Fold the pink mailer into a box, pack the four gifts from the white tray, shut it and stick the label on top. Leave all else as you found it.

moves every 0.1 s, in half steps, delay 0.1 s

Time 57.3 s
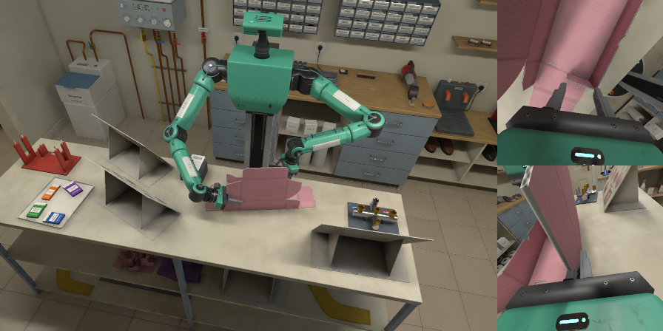C544 R502811504594533508508502400003e412777583 L553805538486599503468493595054e649729557

hold
hold
L499498504
hold
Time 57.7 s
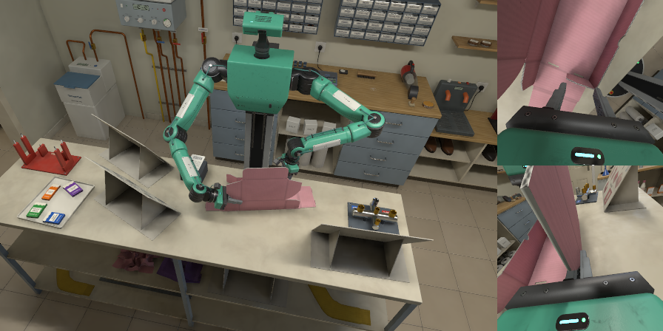C544 R502811504594534508508502400003e412777583 L554805538486599503468493595054e649729557

hold
L499498502
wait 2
L535496493502474515460
L565494483508450531460e588488590
L565496477511440539460
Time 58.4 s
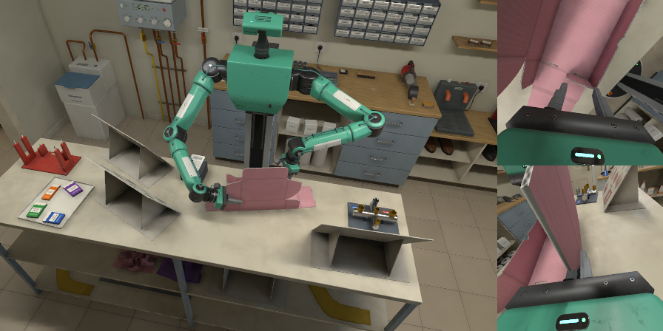C544 R502811504594533508508502400003e412777583 L556805538482598503462491592040e653729561

L541500475511438539500
L525504471512438537500
L521502470512440537500
L523502470511440536500
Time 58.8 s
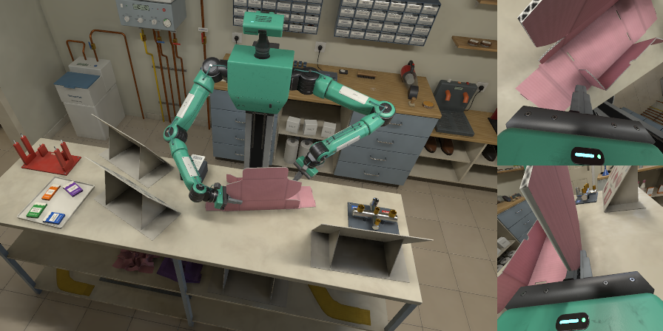C544 R502811504594534508508502400003e412777583 L566805532455589495431469565000e668728580

L525504469511438536500
L525504466510438538500
L525504466510440538500
L523502467511442536500
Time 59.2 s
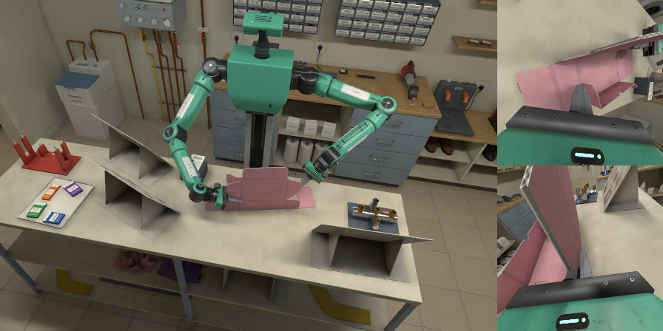C544 R502811504594534508508502400003e412777583 L573806524437573474422441522000e674728593

L519502463509446532500
L514510441506464521500
L510520416502484510500
L490540420
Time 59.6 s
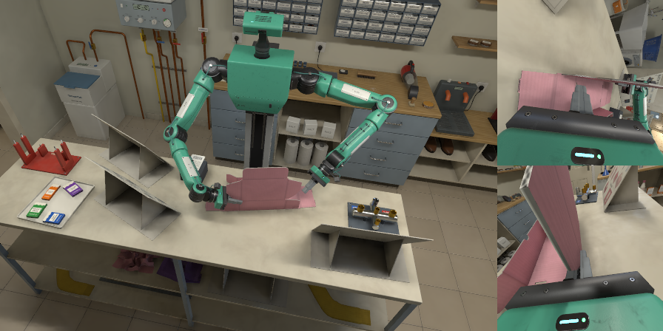C544 R502811504594534508508501400003e412777583 L577808513435562457433426494000e673731591

L467562447
L452570479
L448568505
L465544534
